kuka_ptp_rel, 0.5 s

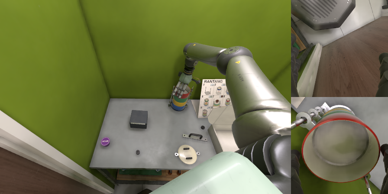R joints 95 44 -126 44 -69 26 -24, 607 -551 1010, 0 1 -100, -46 89 0, 126, tips 0 -76 145, 23 100 132, 0 74 147, -23 102 129. L joints -42 4 -9 126 0 -97 -45, 163 196 815, -22 0 -98, -56 82 12, 126, tips 0 76 145, 23 -74 147, 0 -74 147, -23 -74 147. Torso joints 874. Base. Head -24 46. Camera 127 -35 1602, 63 -28 -72, -41 -91 0

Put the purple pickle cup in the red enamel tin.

R: PTP_REL {A1 9.41, A2 4.68, A3 3.99, A4 16.79, A5 -7.26, A6 -6.33, A7 2.20}
R: GRIP(117.9)
R: SET_thumb({thumb_x 0.0, thumb_y 8.3, thumb_z 0.0})
R: SET_index({index_x 0.0, index_y -1.8, index_z 1.7})
R: SET_middle({middle_x 0.0, middle_y -7.8, middle_z 0.2})
